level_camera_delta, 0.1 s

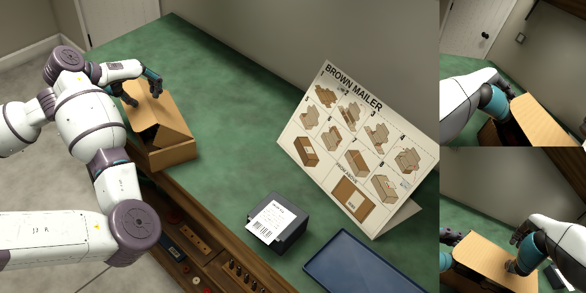R -225 825 969, 31 94 13, 86 -34 38, 43, tips 21 26 153, 30 89 155, 6 90 155. L -273 904 1094, 93 36 4, 1 9 -100, 2, tips 23 -46 153, 31 -71 155, 6 -66 155. Base. Camera 1866, -1 73 68, 100 1 0

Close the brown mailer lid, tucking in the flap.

R500501500500500500499t500501500i500499500 L501501500500500500506t500505500i500495500m500494500
